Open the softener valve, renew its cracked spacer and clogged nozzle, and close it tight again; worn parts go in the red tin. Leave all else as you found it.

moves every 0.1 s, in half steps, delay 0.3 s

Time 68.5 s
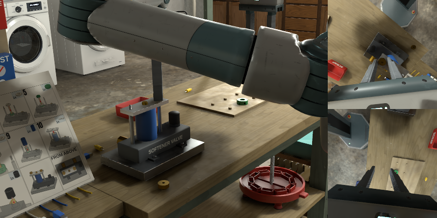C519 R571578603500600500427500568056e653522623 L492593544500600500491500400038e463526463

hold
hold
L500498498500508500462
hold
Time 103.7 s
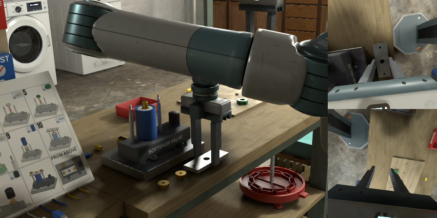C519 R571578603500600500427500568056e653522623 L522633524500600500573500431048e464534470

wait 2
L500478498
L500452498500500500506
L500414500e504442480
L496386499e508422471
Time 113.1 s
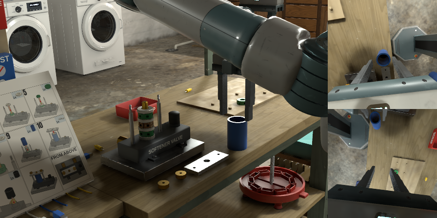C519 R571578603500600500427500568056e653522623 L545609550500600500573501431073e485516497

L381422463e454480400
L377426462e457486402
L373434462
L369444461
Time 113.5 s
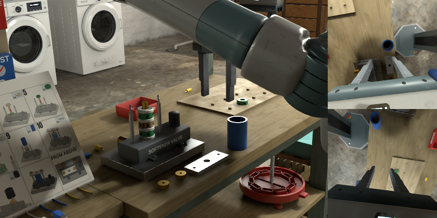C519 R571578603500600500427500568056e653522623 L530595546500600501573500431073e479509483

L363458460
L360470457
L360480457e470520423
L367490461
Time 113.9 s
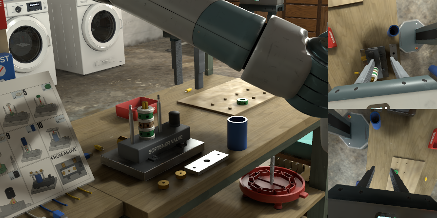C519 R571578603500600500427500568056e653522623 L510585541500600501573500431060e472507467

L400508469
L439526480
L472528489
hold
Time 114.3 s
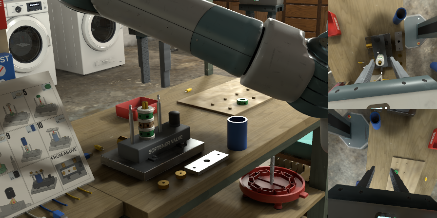C519 R571578603500600500427500568056e653522623 L489582536501600500573500431060e466510454

hold
hold
hold
L501516496
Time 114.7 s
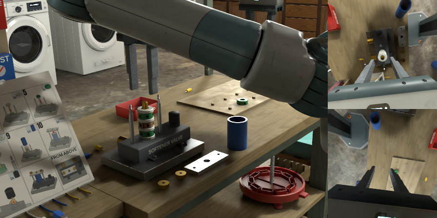C519 R571578603500600500427500568056e653522623 L483585534500600500573500431060e464513450

L501534496498498500500
L501558496
L502572498
L502580498e490538512
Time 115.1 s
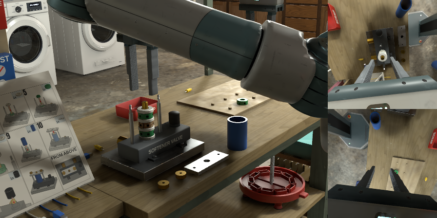C519 R571578603500600500427500568056e653522623 L483586534500600500573500431060e464514450

L502578498
L501562496
L503546496
L500526498
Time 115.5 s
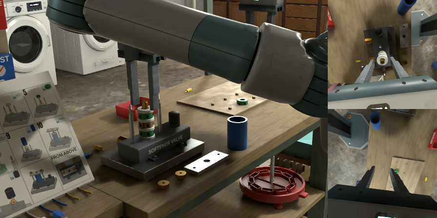C519 R571578603500600500427500568056e653522623 L483598534500600499573499432060e463519452

hold
hold
L500500498502500500460
L500498498502500500460
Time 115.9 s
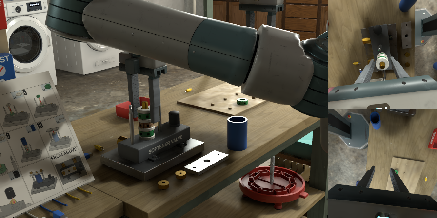C519 R571578603500600500427500568056e653522623 L483605534500600499573499432060e462523453

L500498498500500500460
L500498498500500500490
L500498498500500500490
L502498498500500500490
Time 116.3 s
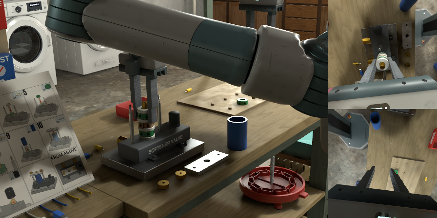C519 R571578603500600500427500568056e653522623 L483605534500600500573500432043e461523453

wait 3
L501498496
hold
hold
R485498485 L500478498
R465500469 L500456498
R435500445 L500428498
R412502426 L499410496
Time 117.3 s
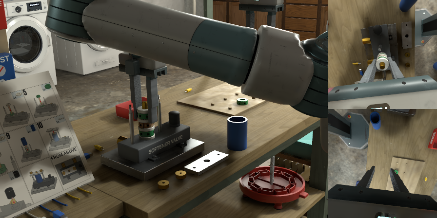C519 R571578603500600500427500568056e653522623 L483605534500600499573499432043e461523453

R394502413 L497398495e516450491
R388502405 L492398486
R384502403e357476471 L473416458
R382502402e358478463 L453440426
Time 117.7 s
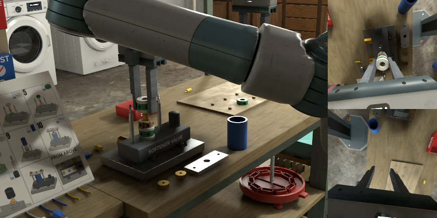C519 R563578597500600500427500568056e644520622 L483597534500600500573500432043e462519452

R382502402e360480455 L434466396
R380502400e361486449 L421482379
R382502400500500502500e362490441 L416492374
R382502400e366494436 L416494372
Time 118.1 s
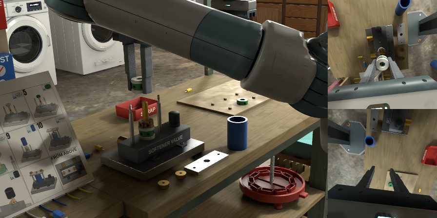C519 R545579583501600500427500568056e622516619 L480583530500600500573500432043e464513446

R384504403e369496428 L418496373
R384502405e374502423 L418496373
R384502405e379502416 L420496375
R384502405 L423496382
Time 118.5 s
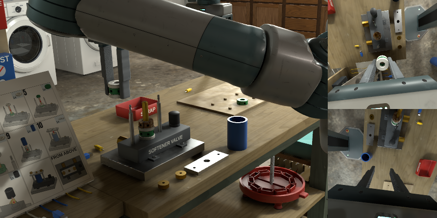C519 R526580568501600500427500568056e600513610 L467581511500600500573500432043e462516426

R386502405 L439504405
R386504405 L456514431
R387506407 L477514461
R394512413
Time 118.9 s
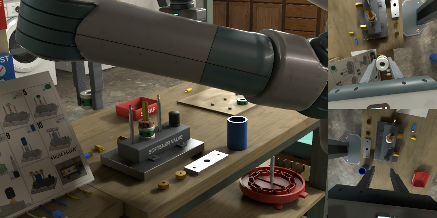C519 R508580554501600500427500568056e580513597 L453581492501600500573500432043e463521407

R421526434
R451536458
R479532482
hold
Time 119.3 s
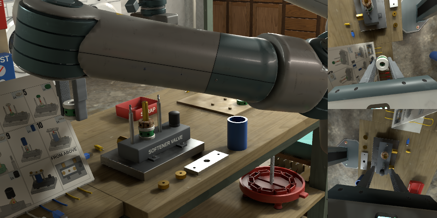C519 R489581539501600500427501568056e563515581 L447583483500600500573499432043e464525400

hold
hold
hold
hold
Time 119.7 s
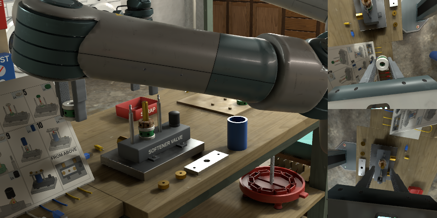C519 R483586534501600500427500568056e558519575 L447583483500600499573499432043e464525400

hold
L506498503
R506498503
hold
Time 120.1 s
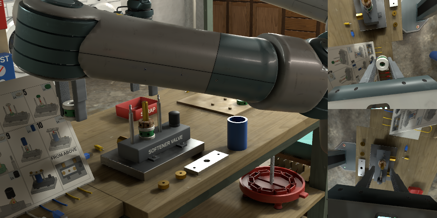C519 R483587534500600500427500568056e558519575 L447583483500600500573499432043e464525400

hold
L504496501
hold
hold
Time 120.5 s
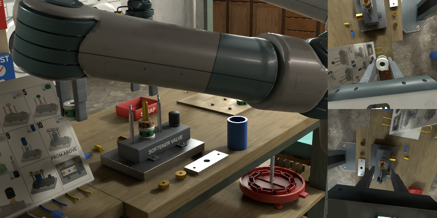C519 R483587534500600500427500568056e558519576 L447583483500600499573499432043e464525400

R502518498
R502538498498502500500
R502564498
R502580500
R502586500
R502586498e489548504
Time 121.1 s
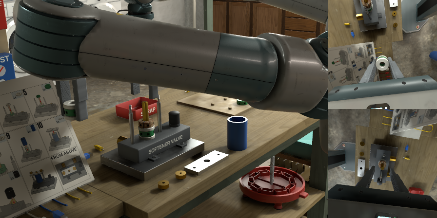C519 R483590534500600500427500568056e558520576 L447583483500600500573499432043e464525400

R502570498e490536500
R504552499
hold
R504512501
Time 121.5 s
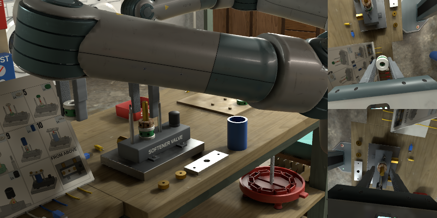C519 R483603534500600499428501569056e556527577 L447583484500600499573499432043e464525400

hold
R502500500500500500460
R502500500500500500460
R502498498500500500461
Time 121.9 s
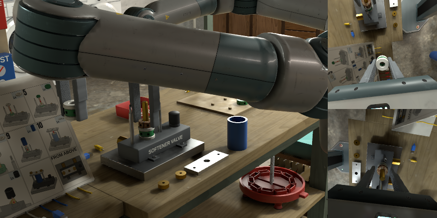C519 R483608534500600499427501569056e556530578 L447583483500600500573499432043e464525400

hold
hold
R504498501
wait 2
R504480501
R504458501
R502430500
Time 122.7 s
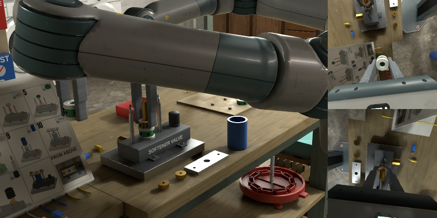C519 R483608534500600499427501569039e556530578 L447583483500600499573499432043e464525400

R504412499
R504402499
R504400503
R501402518502508502500
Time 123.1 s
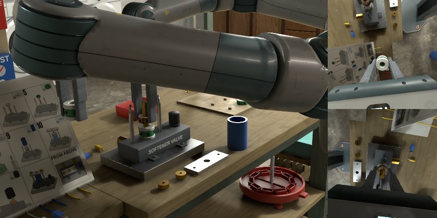C519 R483604534500600499427501569039e556528577 L447583484500600499573499432043e464525400

R496414540503518505500
R492442576504536509500
R487476610506550511500
R483504631507562516500
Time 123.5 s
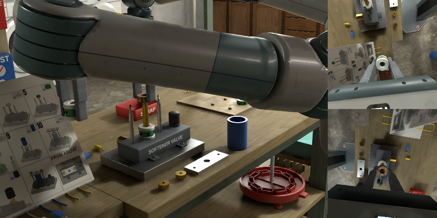C519 R483589534500600500428500569039e558520576 L447583483500600500573499432043e464525400

R481520641505566517500
R479532643505568519500
R480540641502568521500
R482546639500568520500
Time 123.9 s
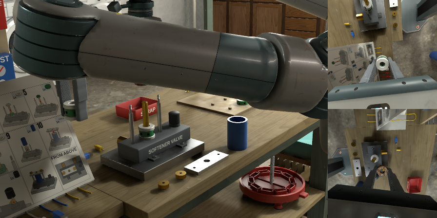C519 R481583548495600503446495584039e562516581 L447583483500600500573500432043e463525400

R482546639500568522500
R482548639498568522500e525532539
R482550639498568524500
R482548639499568524500
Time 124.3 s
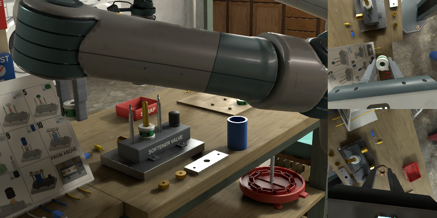C519 R477589570487599507480490597039e568519589 L447583483500600500573499432043e464525400

R482548639499568524500
R482548639500566522500
R482550639500566522500
R483552635500564522500
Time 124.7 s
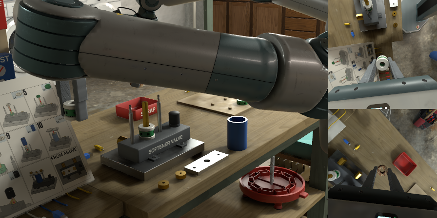C519 R474597592480597512518491598039e572524595 L447583484500600500573499432043e464525400

R486556626500560520500
R491556592499544516500
R495554556500528510500
R501538525
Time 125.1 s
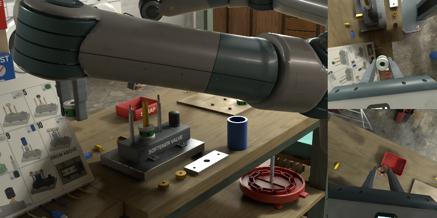C519 R471605613474595520552496585039e573531598 L447583484500600500573500432043e464525400

R502520509
R504506503
hold
hold
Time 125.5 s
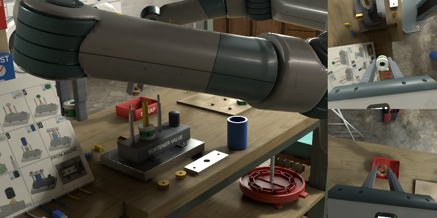C519 R469613625473593525568500573039e572538599 L447583484500600499573499432043e464525400

hold
hold
hold
hold
R503496496
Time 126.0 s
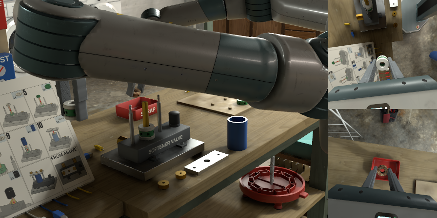C519 R469615626473593525568500573039e572539599 L447583483500600500573499432043e464525400

hold
hold
R504498499
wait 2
R500518502
R495540503
R493570503
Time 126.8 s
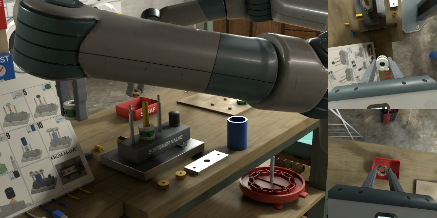C519 R469614625473593525568500573039e572538599 L447583483500600499573499432043e464525400

R496584501502502502500
R500578500
R504556501
R506532499
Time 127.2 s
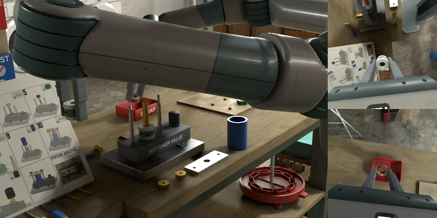C519 R468621626473593525568500573039e571542598 L447583483500600500573499432043e464525400

R504514499500500500512
hold
hold
hold
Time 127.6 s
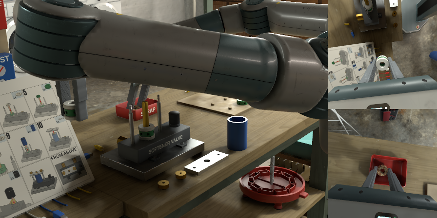C519 R468630626472592526569500572039e570548598 L447583484500600499573499432043e464525400

hold
hold
R504478501
R506454501
R516420501
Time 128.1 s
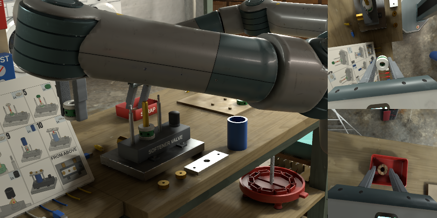C519 R468631626473593526569500573051e569549598 L447583483500600500573499432043e464525400

R534402502498500498500
R570416509495500495500
R605446514492500490500e577446553
R635476519488500488500
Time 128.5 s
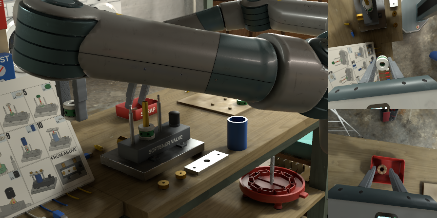C519 R469624626472593526569500573051e570545598 L447583484500600499573499432043e464525400

R649490520488500488500
R653494521486500487500
R655496521486500487509
R655496521487500485500
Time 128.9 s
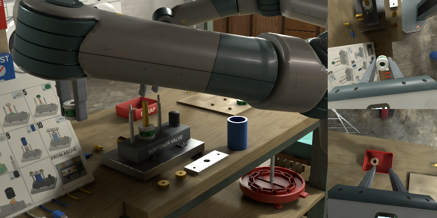C519 R484615628476595523569500573051e582536606 L447583484500600500573499432043e464525400

R655498519487500485500
R655498519487500485500
R655498519487500485500
R655498521487500485500e612496529
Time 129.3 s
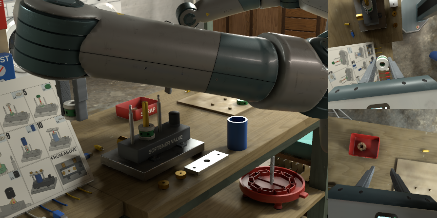C519 R507615631482597516569500573060e600532616 L447583483500600500573499432043e464525400

R655496521487500485500e614494524
R655496521488500486500
R655498519487500485500
R651502518488500488500
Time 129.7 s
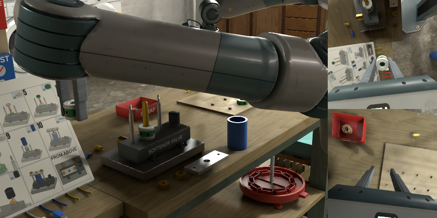C519 R530614634489599510569500573060e619531622 L447583484500600500573499432043e464525400

R641508519488500488500
R607522514492500490500
R568534509493500493500
R534530502
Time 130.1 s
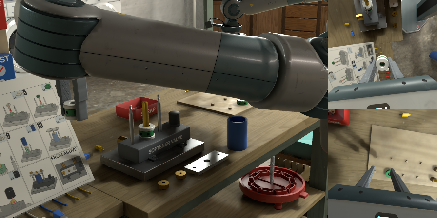C519 R553614637496600504569500573060e638530625 L448583484500600500573499432043e464525400

R514520501
hold
hold
hold
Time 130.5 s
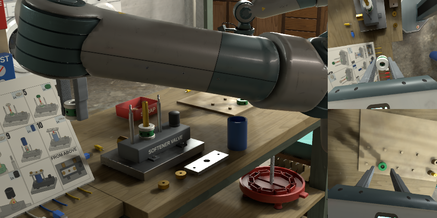C519 R564619639499600500569500573060e647534626 L448583484500600499573499432043e464525400

R502514498
R500532498
R500552498e483518503
R500560500
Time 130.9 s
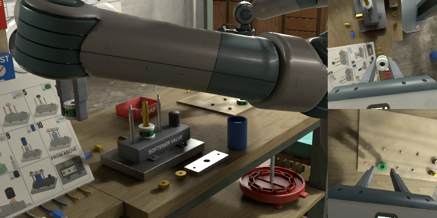C519 R565619639500600500569500573060e648534626 L448583484500600499573499432043e464525400

R502554498
R502540498
R502522498
hold
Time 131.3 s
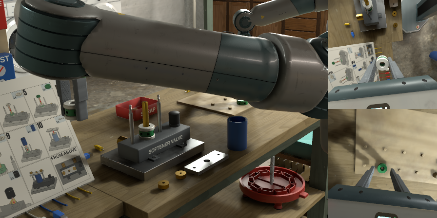C519 R564627639500600500569500573060e646536626 L447583484500600499573499432043e464525400

hold
R500500498500500500460
R502500500500500500460
R502498500500500500461
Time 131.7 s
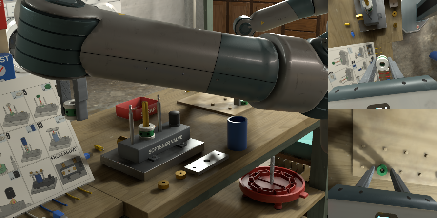C519 R564631639500600500569500573060e646538626 L448583484500600499573499432043e464525400

hold
R502498498
hold
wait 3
R498498498
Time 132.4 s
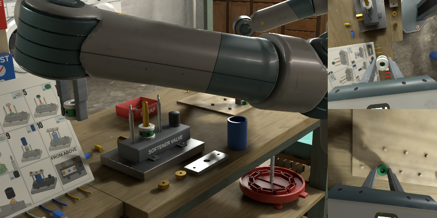C519 R564631639500600500569500573039e646539626 L448583484500600499573499432043e464525400

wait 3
R502500500
hold
hold
R502478498
R499456494500498498500
R481432472500488500500
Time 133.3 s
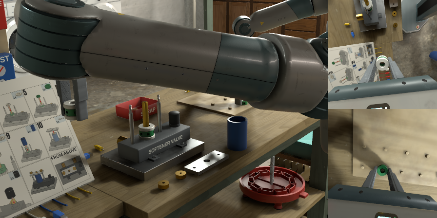C519 R564631639500600500569500573039e645539626 L448583484500600499573499432043e464525400

R460420444500476500500
R439422415500464500500e443456491
R426432398500456498500
R417440389500452500500
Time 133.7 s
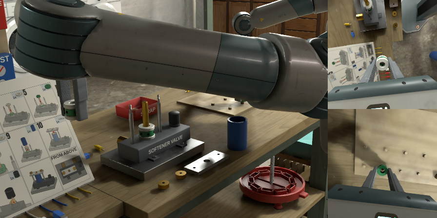C519 R563627638500600500568500574039e645537626 L448583484500600499573499432043e464525400

R416444386500452500500
R416444384500450500500
R416444382500450500500e399462473
R414446382500450500500
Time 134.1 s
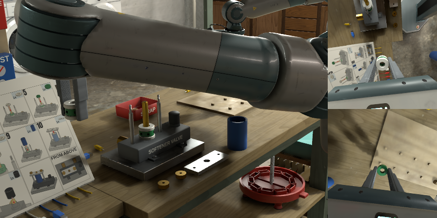C519 R553616624500600500551499586039e636530625 L447583484500600499573499432043e464525400

R414446382498450500500
R414446384498450500500
R416444384498450502500
R416446384500450502500
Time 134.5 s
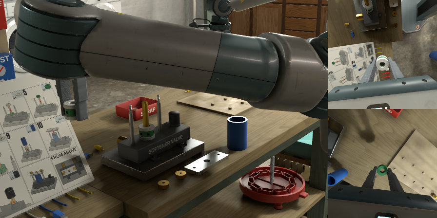C519 R539607607500600501526499596039e622524621 L447583484500600499573499432043e464525400

R418446385500452502500e395472443
R416446384500452500500
R416444384500450502500
R416446384500450502500
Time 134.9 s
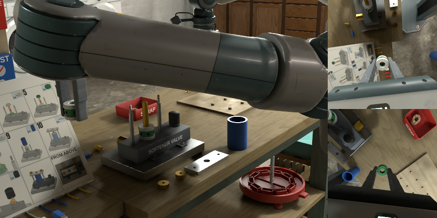C519 R525599589500600500500500600039e606520615 L447583484500600499573499432043e464525400

R416446384500450502500
R416450382500450500500
R414454382500450500500
R413462380500450500500e399496399
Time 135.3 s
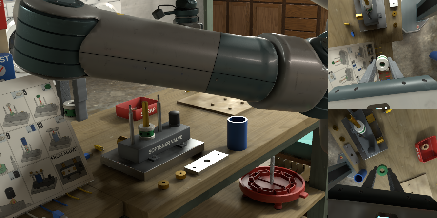C519 R511591571500600501473500596039e589515605 L447583483500600499573499432043e464525400

R413472380500450502500e402502396
R416488382500452502500e406512395
R424506394500456502500e415524402
R445528423500468502500e434532429
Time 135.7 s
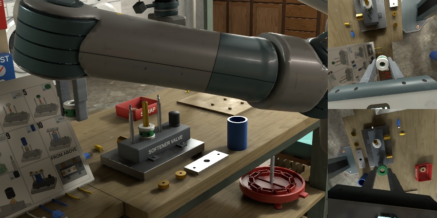C519 R497584553501600500448500586039e573514592 L447583483500600499573499432043e464525400

R468542453
R488536479
hold
hold
